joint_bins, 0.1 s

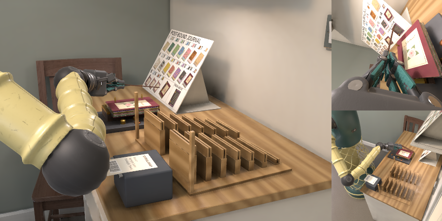R joints 51 21 90 121 -14 51 157, 561 280 140, 61 75 -25, -13 -22 -97, 2. Torso joints 737. Base. Camera 505 -993 463, 17 93 -31, 98 -18 0

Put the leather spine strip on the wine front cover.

120 128 131 125 120 118 127 0 128 128 128 128
